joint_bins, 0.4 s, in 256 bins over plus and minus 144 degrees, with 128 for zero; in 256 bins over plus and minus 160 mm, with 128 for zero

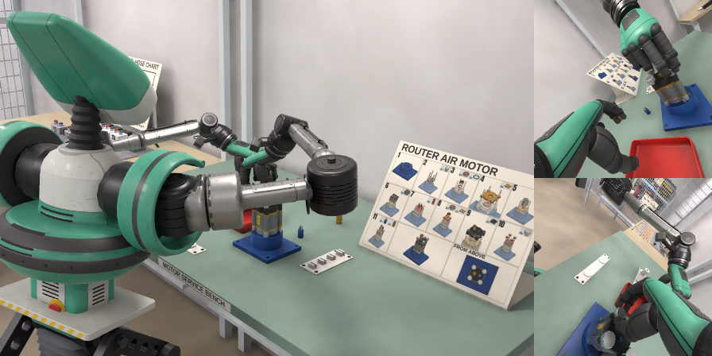R joints 108 58 -93 105 116 -63 -34, 478 -130 151, -1 -1 -100, 22 98 -1, 12, tips 15 34 123, 24 61 125, 6 62 124, -10 40 63, -21 39 57. L joints 85 17 -70 56 116 -59 -58, 622 -52 120, 5 -34 -94, -12 93 -34, 68, tips 15 -5 125, 24 -88 125, 6 -88 125, -10 -40 66, -22 -39 60. Torso joints 228. Base. Camera -747 -883 722, 81 48 -34, 51 -86 1

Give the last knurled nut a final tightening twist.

128 128 128 128 128 128 128 0 128 128 128 128 128 128 128 128 128 128 128 126 128 128 126 128 128 128 128 128 128 128 181 128 128 128 128 128 128 128 128 128 128 128 128 128 128 128 128 128 128 128
